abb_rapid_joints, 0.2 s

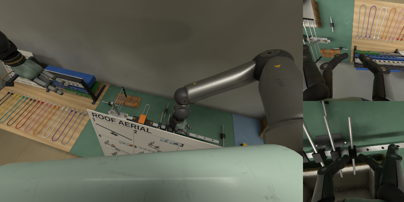R joints 83 32 -123 122 -64 -23 -73, 337 -168 153, -2 -6 -100, -35 -93 6, 22, tips 0 -20 144, 23 89 140, 0 20 146, -23 83 143. L joints 129 63 -131 93 -83 16 5, 505 478 413, 0 0 -100, 33 94 0, 26, tips 0 23 144, 23 -102 129, 0 -21 147, -23 -102 129. Torso joints 935. Base. Camera 124 -3 846, 52 -4 -85, -7 -100 0
T_ROB_R: MoveAbsJ [83.3,32.1,-123.0,121.8,-64.3,-22.5,-72.8], vmax, fine, tool0;
T_ROB_R: g_MoveTo 21.8;
T_ROB_R: Set_thumb [0.0,-19.8,143.6];
T_ROB_R: Set_index [23.0,88.7,140.3];
T_ROB_R: Set_middle [0.0,19.8,146.4];
T_ROB_R: Set_ring [-23.0,82.6,143.4];
T_ROB_L: MoveAbsJ [128.6,63.2,-131.2,92.7,-83.5,15.7,4.9], vmax, fine, tool0;
T_ROB_L: g_MoveTo 25.8;
T_ROB_L: Set_thumb [0.0,22.6,144.4];
T_ROB_L: Set_index [23.0,-102.4,129.2];
T_ROB_L: Set_middle [0.0,-20.9,146.7];
T_ROB_L: Set_ring [-23.0,-102.4,128.9];
Set_torso [935.2];
Set_base [0.0,0.0,0.0];

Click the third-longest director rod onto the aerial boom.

T_ROB_R: MoveAbsJ [85.3,36.4,-122.9,124.7,-65.3,-21.8,-71.8], vmax, fine, tool0;
T_ROB_R: g_MoveTo 23.7;
T_ROB_R: Set_thumb [0.0,-21.3,144.1];
T_ROB_R: Set_index [23.0,96.2,134.8];
T_ROB_R: Set_middle [0.0,20.5,146.5];
T_ROB_R: Set_ring [-23.0,92.6,136.9];
T_ROB_L: MoveAbsJ [128.7,63.2,-131.2,92.8,-83.5,15.7,5.0], vmax, fine, tool0;
T_ROB_L: g_MoveTo 25.9;
T_ROB_L: Set_thumb [0.0,21.9,144.7];
T_ROB_L: Set_index [23.0,-102.2,129.7];
T_ROB_L: Set_middle [0.0,-21.2,146.8];
T_ROB_L: Set_ring [-23.0,-102.1,129.1];
